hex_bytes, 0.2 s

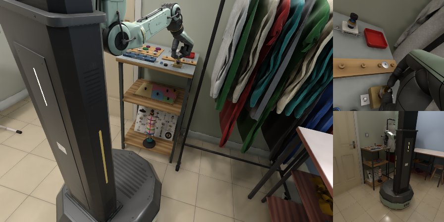R 117 344 954, -1 100 -1, 80 2 60, 7, tips 22 36 129, 24 71 131, 8 54 76, -13 52 67. Base. Camera 1209, 8 60 80, 99 -13 0

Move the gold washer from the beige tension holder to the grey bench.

8007FF7C0800800800FFF800800800800800800800800800800800800800800800
